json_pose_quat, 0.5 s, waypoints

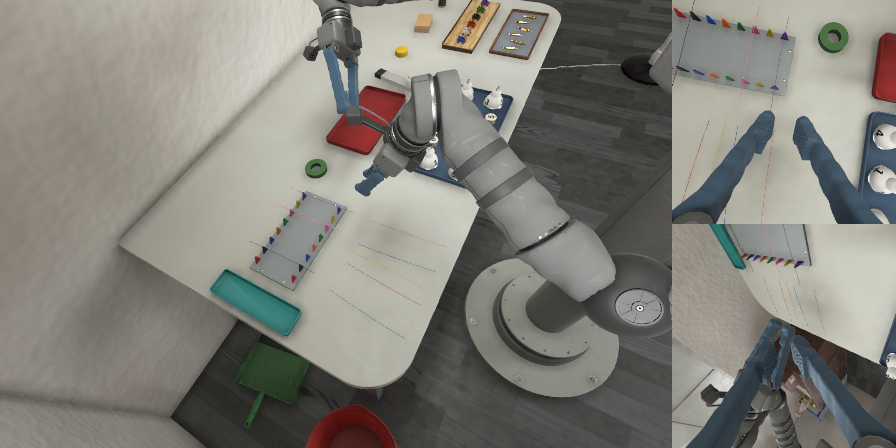R 613 -291 202, 6 83 -55, -56 -43 -71, 17. L 606 -140 132, 37 -27 -89, -60 -80 0, 23. Camera 676 312 688, 1 -55 -84, -98 16 -12
{"right": {"position": [0.613, -0.291, 0.202], "rotation": [0.461, -0.837, 0.272, 0.111], "gripper": 0.017}, "left": {"position": [0.606, -0.140, 0.132], "rotation": [0.073, 0.921, -0.308, 0.225], "gripper": 0.023}}

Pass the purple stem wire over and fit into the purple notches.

{"left": {"position": [0.605, -0.140, 0.133], "rotation": [0.072, 0.922, -0.309, 0.223], "gripper": 0.026}}
